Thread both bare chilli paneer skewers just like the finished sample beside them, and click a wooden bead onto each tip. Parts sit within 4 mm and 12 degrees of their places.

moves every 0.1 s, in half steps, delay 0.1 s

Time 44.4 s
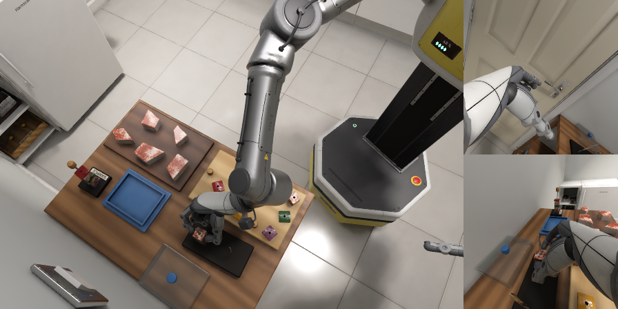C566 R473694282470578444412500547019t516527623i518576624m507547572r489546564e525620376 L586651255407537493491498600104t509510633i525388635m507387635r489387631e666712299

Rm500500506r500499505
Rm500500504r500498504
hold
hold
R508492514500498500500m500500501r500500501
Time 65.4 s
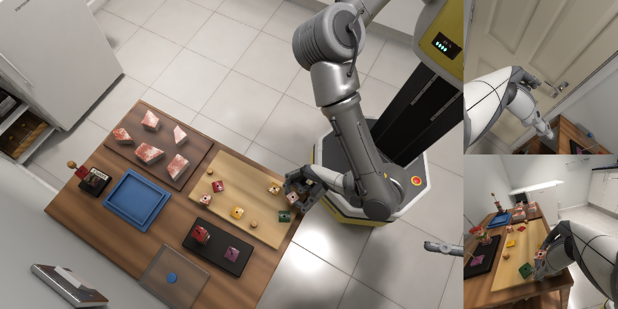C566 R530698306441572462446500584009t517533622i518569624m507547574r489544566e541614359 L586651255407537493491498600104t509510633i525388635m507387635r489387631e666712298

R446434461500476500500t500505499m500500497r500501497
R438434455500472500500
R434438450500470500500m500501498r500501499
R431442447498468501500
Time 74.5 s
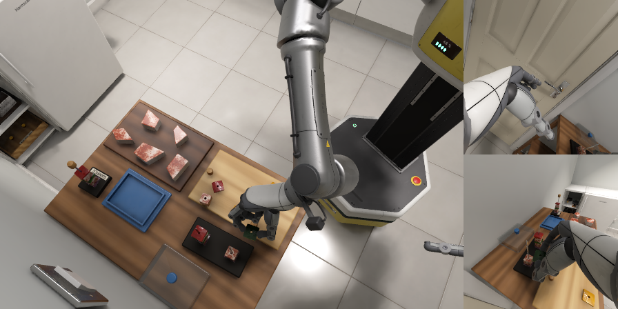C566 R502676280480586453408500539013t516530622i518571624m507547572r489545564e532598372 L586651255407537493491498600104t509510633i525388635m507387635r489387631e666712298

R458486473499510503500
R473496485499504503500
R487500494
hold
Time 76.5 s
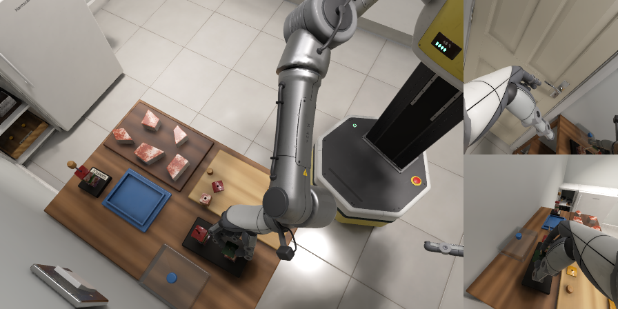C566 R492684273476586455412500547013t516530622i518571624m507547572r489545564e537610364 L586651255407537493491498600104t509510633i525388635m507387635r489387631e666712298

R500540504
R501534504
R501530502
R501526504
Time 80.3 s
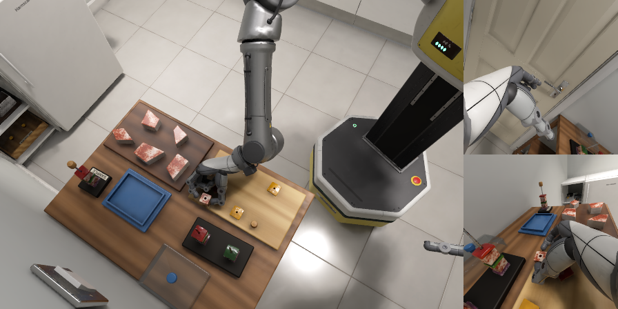C566 R473704307472570434408500539019t516526622i517576624m507547580r489544571e517611392 L586651255407537493491498600104t509510633i525388635m507387635r489387631e666712298

Rt501505500i501495500
Rt501505500i500495500
Rt500501500i500499500
Rt500503499i500496498m500500499r500500499
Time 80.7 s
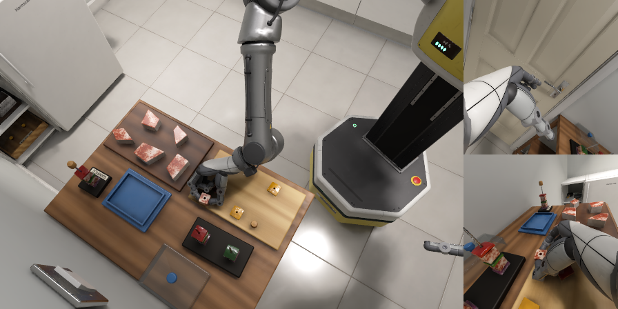C566 R473705307472570434408500539011t517532622i518570624m507547580r489544571e517612392 L586651255407537493491498600104t509510633i525388635m507387635r489387631e666712298

R501496502t500505498i500495497m500500496r500500497
R503484501t500505499
R504470499t500505499i501495499m500500497r500500497
R508454488t500505499i501495499m500500497r500500497e507472495
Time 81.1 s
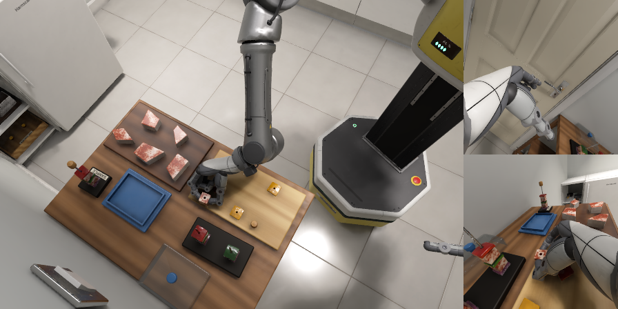C566 R474703307472570434408500539010t517532622i518569623m507547576r490544568e517610392 L586651255407537493491498600104t509510633i525388635m507387635r489387631e666712298

R513442478500502500500t500505499m500500497r500500497e512466487
R522430462500504500500e518462480
R529424448500504500500t500505498m500500497r500501497e523466470
R534424438500506500500e528472461
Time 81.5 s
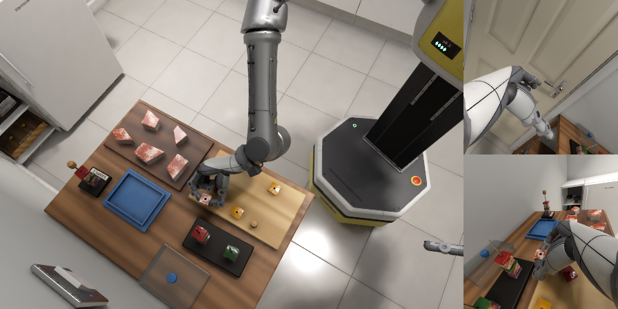C566 R476692302471570434409500541009t517532622i518569624m507547573r490544565e519603390 L586651255407537493491498600104t509510633i525388635m507387635r489387631e666712298

R536426433500506500500e532480454
R537436430500506500500t500505499m500501498r499501499e536488448
R539444427e539494445
R536458433498504501500
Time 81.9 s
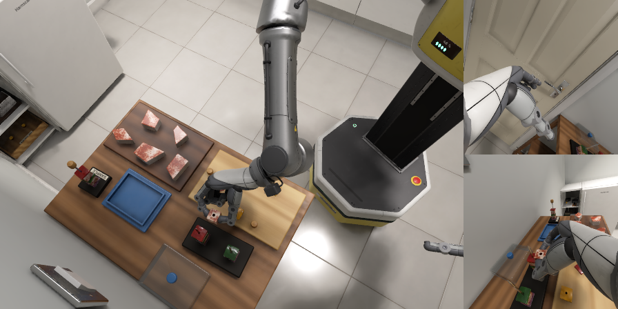C566 R485675285468570436411500545010t517533622i518569624m507548570r489545562e528597378 L586651255407537493491498600104t509510633i525388635m507387635r489387631e666712298

R532474443
R523488459
R515494473
R508498488
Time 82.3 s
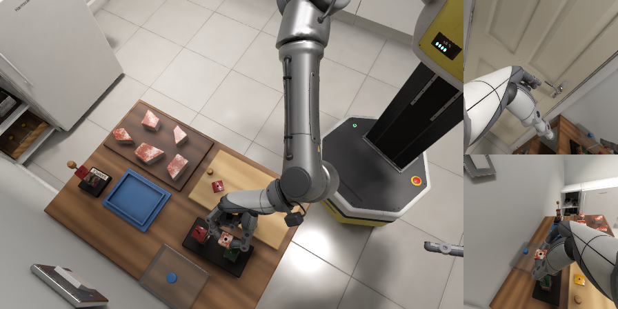C566 R490671274466570437412500547010t517533622i518569624m507548569r489546562e533598371 L586651255407537493491498600104t509510633i525388635m507387635r489387631e666712298

hold
hold
hold
R501500502
R501504502
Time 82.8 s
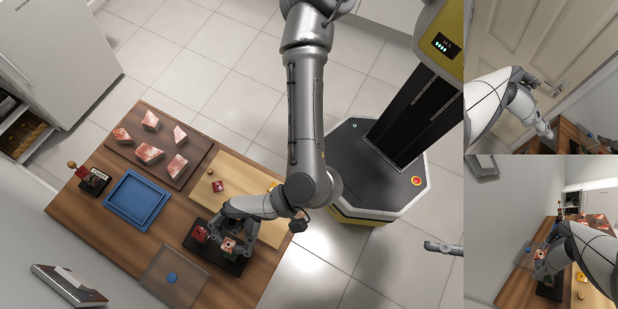C566 R491671272466569436411500546010t517533622i518569624m507548569r489546562e534599369 L586651255407537493491498600104t509510633i525388635m507387635r489387631e666712298

R503506501
R503504503
R501504504t500505499
R500506504t500505499
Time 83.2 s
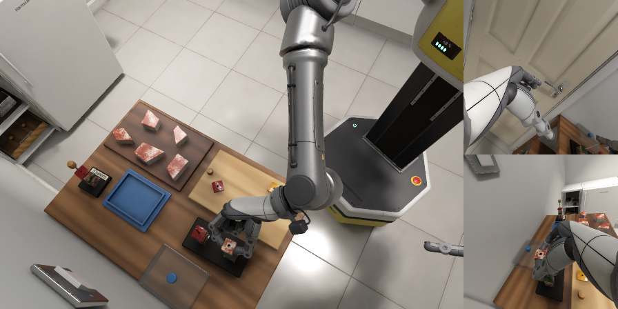C566 R492672272466569436411500546010t517533622i518569624m507548569r489546562e534600369 L586651255407537493491498600104t509510633i525388635m507387635r489387631e666712298

R500508504t500505499
R501512504t500505499
R501524504t500505499
R501536504t500505499
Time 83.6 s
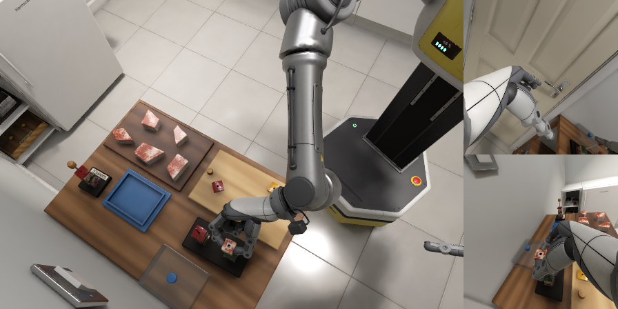C566 R492674272466569436411500546010t517533622i518569624m507548569r489546562e534601368 L586651255407537493491498600104t509510633i525388635m507387635r489387631e666712298

R501540504t500505499
R501542502t500505499
R501540504t500505499
R500534504t500505498
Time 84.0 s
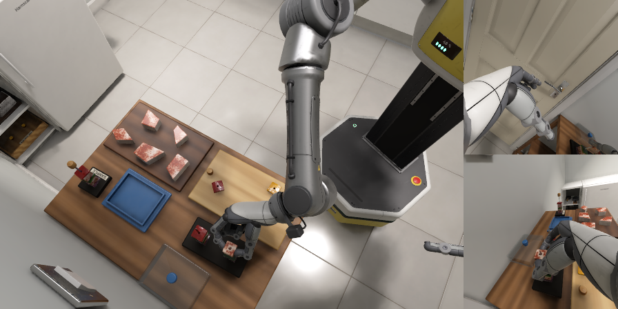C566 R492683272466569436411500546010t517533622i518569624m507548569r489546562e535607367 L586651255407537493491498600104t509510633i525388635m507387635r489387631e666712298

R500530504t500505498
R501528504t500505499
R501522504t499504499
R501516504t499503499i500496498
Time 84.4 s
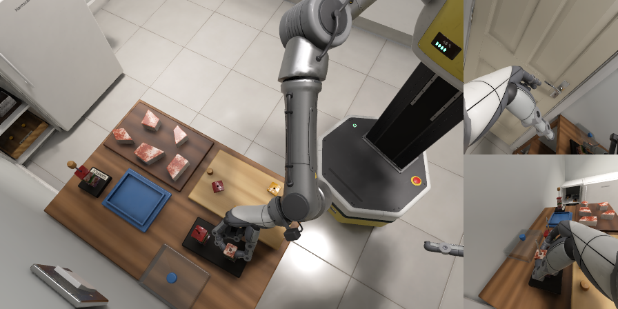C566 R492691272467569436411500546010t517533622i518569624m507548569r489546562e535612365 L586651255407537493491498600104t509510633i525388635m507387635r489387631e666712298

R501508502t500501500i500499500
R501502502t500500499i500501500
Rt500499500
Ri500501500
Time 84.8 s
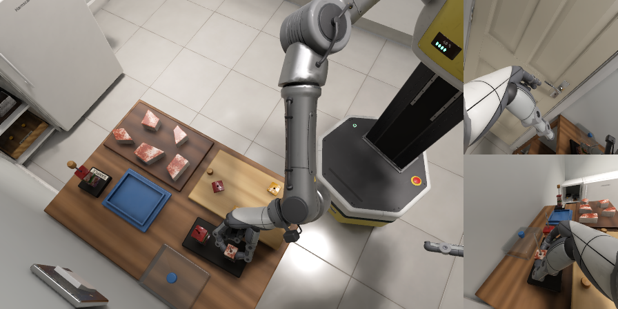C566 R492693272466569436411500546011t517532622i518570624m507548569r489546562e535614365 L586651255407537493491498600104t509510633i525388635m507387635r489387631e666712298

Rt500499500i500501500
Rt500497500i500503500
Rt499493500i499506500m500499503r500499503
Rt499494500m500499506r500499505
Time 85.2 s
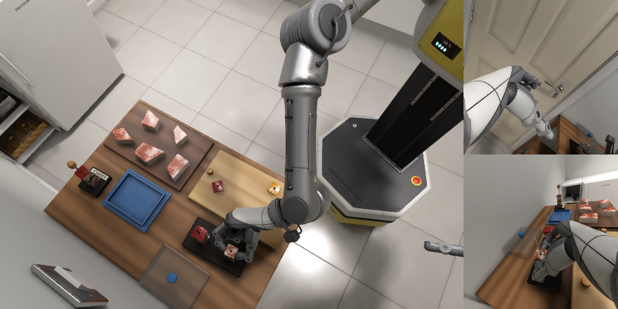C566 R492693272466569436411500546014t516530622i518572624m507548569r489546562e535614365 L586651255407537493491498600104t509510633i525388635m507387635r489387631e666712298

Rm500500507r501499506
Rm500500506r501499505
R500498504m500500504
Rm500500503r500499502
